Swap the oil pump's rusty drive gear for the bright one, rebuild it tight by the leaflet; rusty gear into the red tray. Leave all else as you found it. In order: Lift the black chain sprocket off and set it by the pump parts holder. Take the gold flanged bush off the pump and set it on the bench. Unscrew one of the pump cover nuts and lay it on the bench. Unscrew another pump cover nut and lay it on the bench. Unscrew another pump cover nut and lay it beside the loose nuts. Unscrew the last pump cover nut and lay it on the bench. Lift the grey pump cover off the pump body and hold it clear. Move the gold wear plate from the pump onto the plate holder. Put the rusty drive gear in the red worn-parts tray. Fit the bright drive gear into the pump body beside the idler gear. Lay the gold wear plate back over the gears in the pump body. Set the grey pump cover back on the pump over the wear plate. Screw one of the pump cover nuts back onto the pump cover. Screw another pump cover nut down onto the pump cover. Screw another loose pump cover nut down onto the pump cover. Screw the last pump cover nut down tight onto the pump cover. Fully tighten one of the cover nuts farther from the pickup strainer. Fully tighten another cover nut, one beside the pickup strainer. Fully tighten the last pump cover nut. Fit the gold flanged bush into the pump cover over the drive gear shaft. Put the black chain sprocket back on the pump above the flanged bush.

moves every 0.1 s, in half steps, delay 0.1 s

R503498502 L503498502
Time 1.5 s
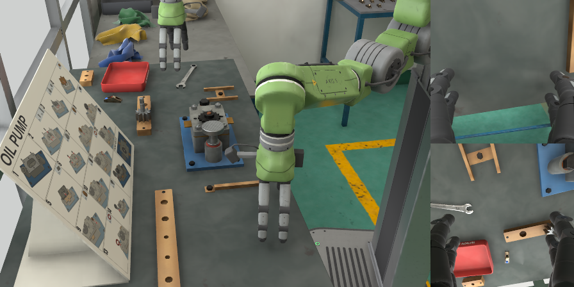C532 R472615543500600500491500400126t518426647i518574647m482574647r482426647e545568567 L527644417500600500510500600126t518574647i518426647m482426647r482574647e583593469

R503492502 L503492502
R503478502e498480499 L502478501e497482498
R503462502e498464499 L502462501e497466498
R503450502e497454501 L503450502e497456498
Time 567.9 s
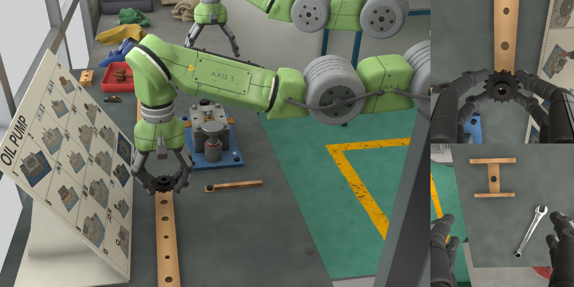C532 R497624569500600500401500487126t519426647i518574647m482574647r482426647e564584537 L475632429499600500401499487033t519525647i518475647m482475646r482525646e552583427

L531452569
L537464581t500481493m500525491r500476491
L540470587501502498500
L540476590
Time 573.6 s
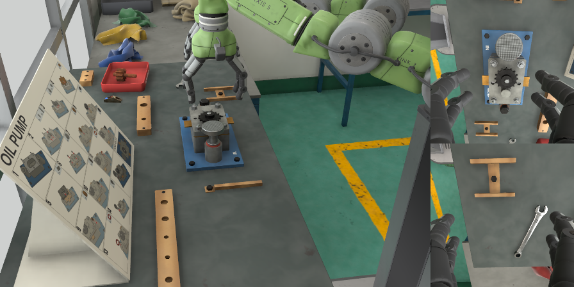C532 R497624569500600500401500487126t519426647i518574647m482574647r482426647e564584537 L500612478500600500401500486089t519553646i518447646m482447647r482553646e566571445

L506498487500498500500t500503500i500496500m500496500r500503500
L508498474500494500500t500509500i500491500m500491500r500509500
L513502453500488500500t500513500i500486500m500486500r500514500
L518502435500482500500t500514501i500483500m500483500r500517500e519516469
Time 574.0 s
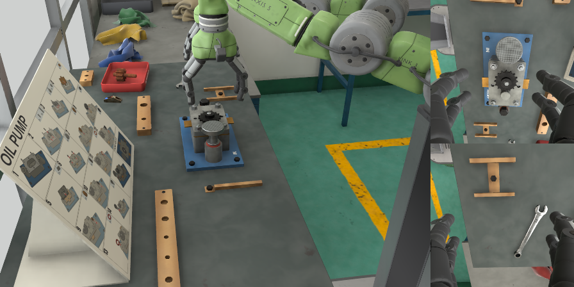C532 R497624569500600500401500487126t519426647i518574647m482574647r482426647e564584537 L500612475500600500401500483100t519558647i518442647m482442647r482558647e568572442

L522502418500476500500t500512500i500486500m500486500r500514500
L522504406498474499500i500492500m500492500
L522504399498474499500t500505499
L520508407498476499500t500502500
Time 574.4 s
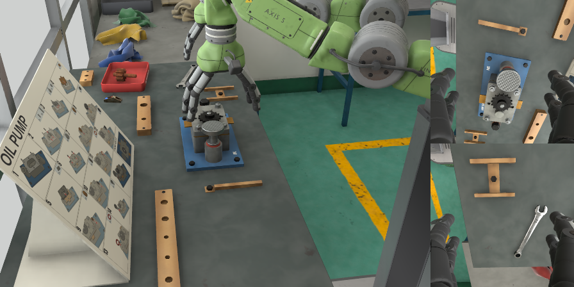C532 R497623569500600500401500486126t519426647i518574647m482574647r482426647e564584537 L504613458500600500406500467126t519573647i518426646m482426647r482574647e575577433

L512506443498484499500
L506504477
L502500497
hold
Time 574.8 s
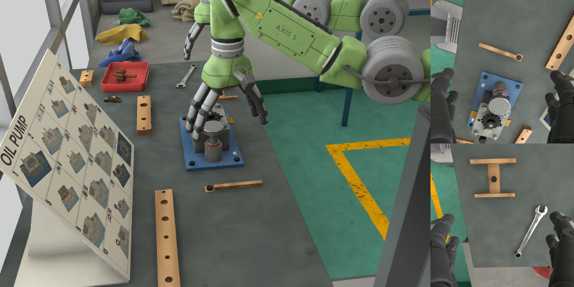C532 R497623569500600500401500487126t519426647i518574647m482574647r482426647e564584537 L506614447500600500409500458126t519574647i518426647m482426647r482574647e577579431

L503498499500500500500
hold
hold
L502502489500498500500
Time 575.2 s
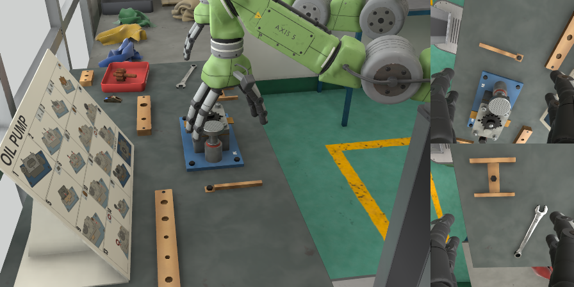C532 R497624569500600500401500487126t519426647i518574647m482574647r482426647e564584537 L506614448500600500409500458126t519574647i518426647m482426647r482574647e577579431

L500504478500496500500
L497506462500492500500
L497508447500490500500
L496512432500488500500
